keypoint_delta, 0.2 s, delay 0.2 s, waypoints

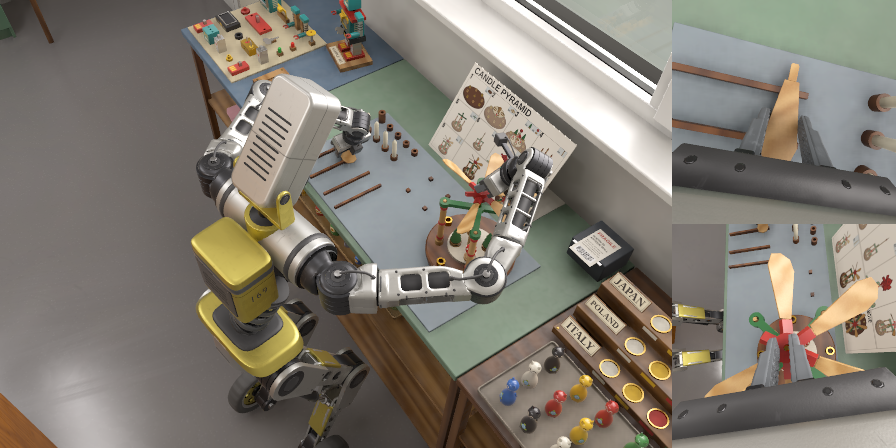R 317 1223 1085, -37 82 45, 77 0 64, 13. L -30 1479 1475, -23 90 38, 85 0 52, 36. Base. Camera 1508, -3 78 62, 100 4 0

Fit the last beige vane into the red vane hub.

R499501500503502500503502499 L507473490492500496509500506 B500500500
